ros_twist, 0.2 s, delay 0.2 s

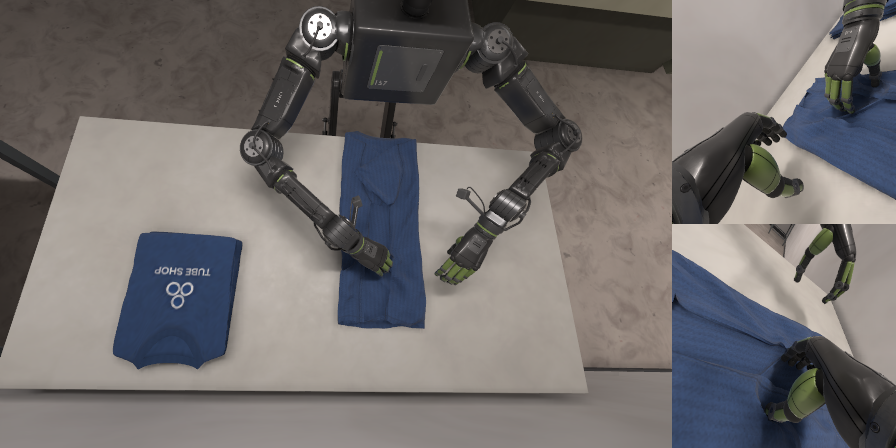R 533 -43 825, 2 5 -100, 31 95 6, 69, tips 15 4 124, 21 89 126, 4 89 126, -13 90 122, -28 91 108. L 562 155 905, 17 -11 -98, -81 55 -20, 69, tips 15 -4 124, 21 -89 126, 4 -89 126, -13 -90 122, -27 -92 108. Base. Camera 728 -237 1740, -31 9 -95, 0 100 10

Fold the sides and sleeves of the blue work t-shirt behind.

right_twist: {linear: {x: 0.002, y: -0.003, z: 0.011}, angular: {x: 0.00, y: 0.00, z: 0.00}}
right_gripper: {position: 0.070}
right_thumb: {thumb_x: 0.000, thumb_y: 0.000, thumb_z: 0.000}
right_index: {index_x: 0.000, index_y: 0.000, index_z: 0.000}
right_middle: {middle_x: 0.000, middle_y: 0.000, middle_z: 0.000}
right_ring: {ring_x: 0.000, ring_y: 0.000, ring_z: 0.000}
right_little: {little_x: 0.000, little_y: 0.000, little_z: 0.000}
left_twist: {linear: {x: -0.004, y: 0.000, z: -0.001}, angular: {x: 0.01, y: -0.04, z: 0.04}}
left_gripper: {position: 0.069}
left_thumb: {thumb_x: 0.000, thumb_y: 0.000, thumb_z: 0.000}
left_index: {index_x: 0.000, index_y: 0.000, index_z: 0.000}
left_middle: {middle_x: 0.000, middle_y: 0.000, middle_z: 0.000}
left_ring: {ring_x: 0.000, ring_y: 0.000, ring_z: 0.000}
left_little: {little_x: 0.000, little_y: 0.000, little_z: 0.000}
cmd_vel: {linear: {x: 0.000, y: 0.000}, angular: {z: 0.00}}
